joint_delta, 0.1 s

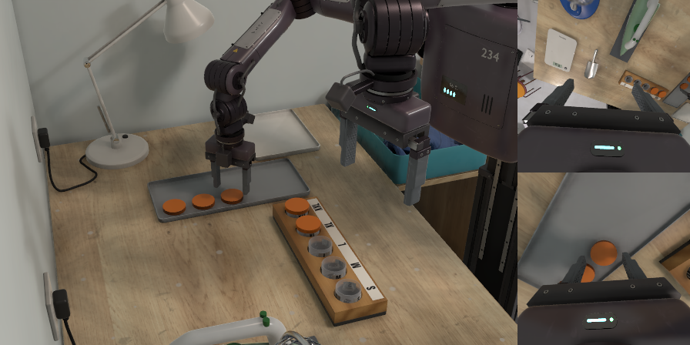R joints 76 85 -102 99 -64 -5 -106, 373 -465 841, 0 0 -100, -49 87 0, 68. L joints 145 6 -146 64 -85 67 122, 557 179 1269, 0 0 -100, 0 -100 0, 110. Torso joints 764. Base. Camera 1148 722 1774, -49 -68 -53, -81 59 -1

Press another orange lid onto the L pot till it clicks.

R496497498498506499500500 L500499499499500501500500 B500500500
